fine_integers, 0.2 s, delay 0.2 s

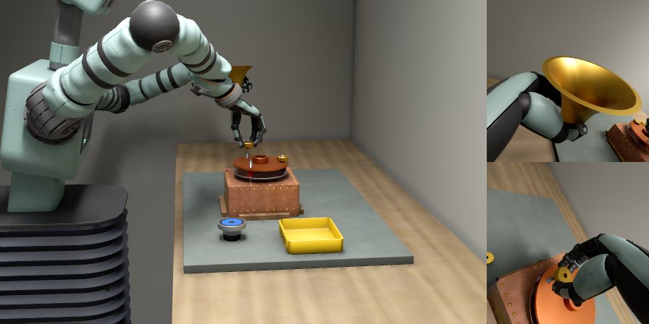R 493 -77 1005, 0 0 -100, 91 42 0, 19, tips 12 25 104, 20 55 105, 6 58 105. L 498 304 1078, 0 -95 -31, -100 0 0, 28, tips 13 -19 104, 20 -59 105, 5 -60 105. Base. Camera 349 -1661 1363, 8 97 -25, 100 -9 -1
49274,-7743,100469,16877,26491,61,1876,1155,2525,10360,1999,5534,10524,563,5788,10481,49831,30359,107824,14362,-14380,10483,2803,1322,-1855,10441,2002,-5872,10541,500,-5963,10500,0,0,0

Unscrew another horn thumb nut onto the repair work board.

49350,-7398,100562,17047,26382,52,356,1392,3606,10054,1931,4753,10320,565,5343,10351,49826,30371,107847,14375,-14388,10471,1356,1564,-3159,10138,1871,-5060,10324,532,-5376,10294,-2,2,0
